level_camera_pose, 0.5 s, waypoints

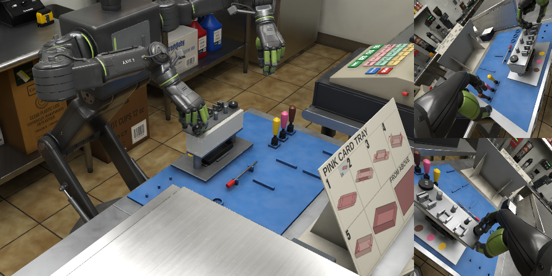R -40 742 1196, 0 100 0, 87 -1 -50, 33, tips 15 25 124, 26 78 126, 6 68 125, -10 40 66, -21 39 59. L 189 688 1470, 0 100 -1, -29 0 96, 37, tips 15 -21 124, 24 -72 126, 6 -73 126, -10 -40 66, -22 -39 60. Base. Camera 908, 0 55 84, 100 0 0
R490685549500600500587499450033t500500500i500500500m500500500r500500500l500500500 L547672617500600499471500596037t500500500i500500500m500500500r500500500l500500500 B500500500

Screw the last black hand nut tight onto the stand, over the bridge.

R493686548500600500594500466036t500496500i497493499m500504500 L547672617500600500471500596037r500500499 B500500499
